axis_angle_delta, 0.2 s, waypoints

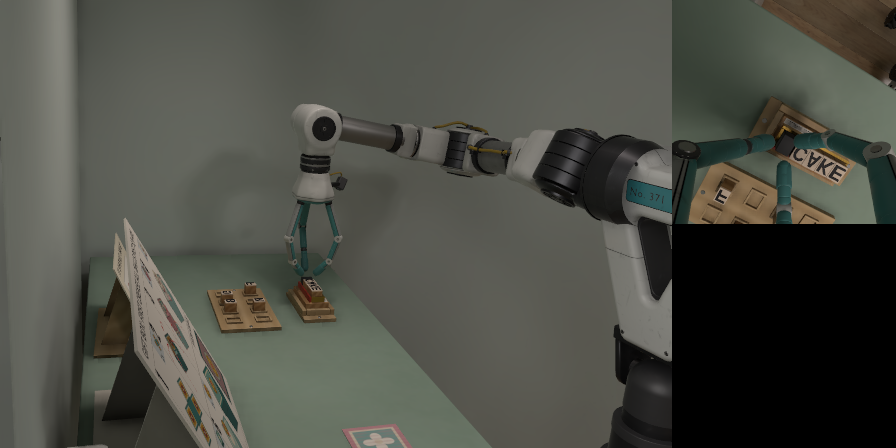R 350 -585 871, 0 0 -100, 14 99 0, 22, tips 0 -17 199, 15 9 199, -15 9 199. Base. Camera 911 639 1331, -43 -86 -26, -90 43 8

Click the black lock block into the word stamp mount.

position: 0.0 0.0 0.0; gripper: 1.4; thumb: 0.0 0.5 0.0; index: -0.3 -0.1 0.0; middle: 0.4 -0.2 0.0
base: 0.0 0.0 0.0
